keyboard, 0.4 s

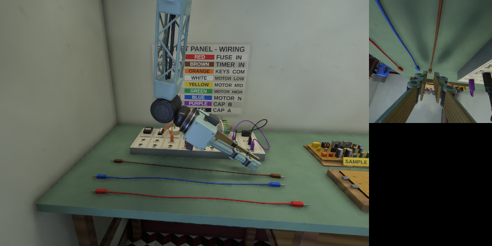R 228 362 578, 85 51 -16, 19 0 98, 20. Base. Camera 416, 0 36 93, 100 -1 0

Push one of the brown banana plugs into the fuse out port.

> d1 f6 l1 x1
